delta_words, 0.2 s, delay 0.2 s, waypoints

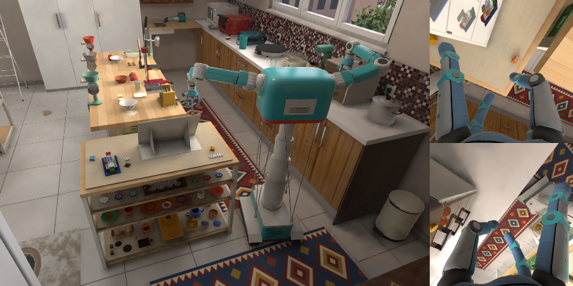R 1003 751 2085, 0 100 1, -98 0 -18, 18, tips 0 -15 123, 95 0 110, 0 16 123, -96 0 108. L -129 985 1945, 3 99 -10, -100 3 0, 42, tips 0 28 123, 91 0 113, 0 -28 123, -94 0 110. Base. Camera 1202, 2 56 83, 100 -4 0

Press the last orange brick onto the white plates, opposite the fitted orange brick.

R right 1 down 1 tipaway 0 open 1t500499499i502500498m500499499r500500500 L left 11 down 43 away 6 tipaway 1 ccw 1 tipleft 1 close 1t500499499i503500497m500500500r497500498 B500500500
